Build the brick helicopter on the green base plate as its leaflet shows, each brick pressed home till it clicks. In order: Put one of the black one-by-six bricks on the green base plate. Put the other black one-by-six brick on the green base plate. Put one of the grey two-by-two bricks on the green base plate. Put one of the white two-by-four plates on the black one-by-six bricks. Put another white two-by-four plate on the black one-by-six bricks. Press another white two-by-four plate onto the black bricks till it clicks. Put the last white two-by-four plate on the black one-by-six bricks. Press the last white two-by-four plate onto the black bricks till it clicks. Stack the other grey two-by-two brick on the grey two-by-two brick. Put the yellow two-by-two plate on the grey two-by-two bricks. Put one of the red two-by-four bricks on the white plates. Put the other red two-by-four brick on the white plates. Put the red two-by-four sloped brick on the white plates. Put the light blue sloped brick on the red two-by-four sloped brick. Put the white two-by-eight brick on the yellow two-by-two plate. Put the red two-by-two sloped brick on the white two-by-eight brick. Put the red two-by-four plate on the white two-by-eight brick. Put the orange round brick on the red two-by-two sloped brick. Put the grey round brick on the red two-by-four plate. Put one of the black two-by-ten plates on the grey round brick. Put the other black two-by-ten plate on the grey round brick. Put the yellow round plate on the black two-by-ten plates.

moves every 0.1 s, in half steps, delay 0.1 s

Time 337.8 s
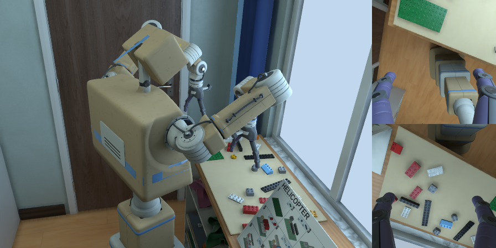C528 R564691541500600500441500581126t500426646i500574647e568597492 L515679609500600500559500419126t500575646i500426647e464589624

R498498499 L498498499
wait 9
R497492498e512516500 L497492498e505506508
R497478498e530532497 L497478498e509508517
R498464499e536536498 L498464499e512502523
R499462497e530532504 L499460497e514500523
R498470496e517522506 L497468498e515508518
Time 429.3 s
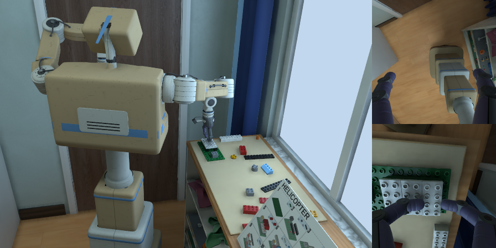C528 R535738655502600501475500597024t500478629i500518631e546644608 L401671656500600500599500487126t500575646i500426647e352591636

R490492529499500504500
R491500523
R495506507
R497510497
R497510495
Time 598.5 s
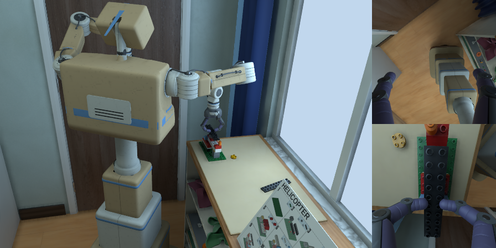C528 R540720642503600501403503475017t500483630i500516631e566625605 L424671683500600500595500470126t500575646i500426647e373591672

R497502497
hold
hold
R497502499
R497506499
R497510497
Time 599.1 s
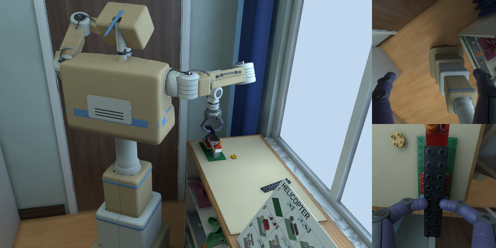C528 R540721643503600501403503475017t500483630i500516630e566625605 L424671683500600500595500470126t500575646i500426647e373591672

R497512497
R499514498
R499514498
hold
hold
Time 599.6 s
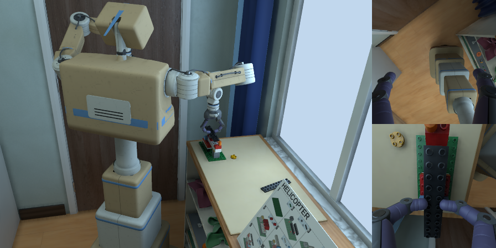C528 R540722643503600501403503476017t500482629i500516629e566626605 L424671683500600500595500470126t500575646i500426647e373591672

R499504498t500508497i500488495
R498496496t500503499i500495499
R498494496t500499500i500501500
Rt500497500i500502500
R497494499
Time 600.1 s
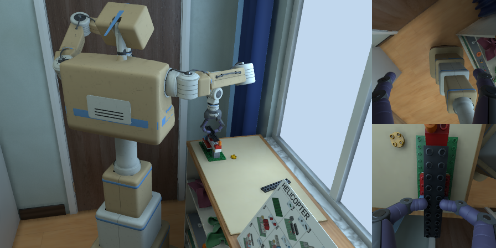C528 R540722642502600501403503476017t500482630i500516630e566626605 L425671683500600500595500470126t500575646i500426647e373591672

R497490499t500500499i500501500
R497476499t500499500i500502500
R501462493500502500500i500502501
R524462468500514500500i500502501
R550472442500528500500i500502501
